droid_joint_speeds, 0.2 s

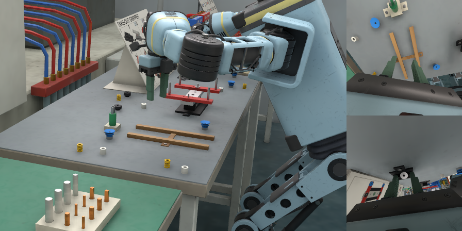R joints 119 72 -114 67 -32 79 -112, 476 -472 24, 0 74 -67, -100 0 0, 31. L joints 128 69 -90 129 97 -94 32, 393 299 133, 0 0 -100, -48 -88 0, 42. Torso joints 366. Base. Camera -25 1723 581, 23 -92 -32, -96 -27 6

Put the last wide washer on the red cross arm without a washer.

[-0.02, -0.01, 0.00, 0.02, 0.00, -0.03, -0.01, 0.72, 0.00, 0.00, 0.00, 0.00, 0.00, 0.00, 0.00, 0.62, 0.000, 0.000, 0.000, 0.00]
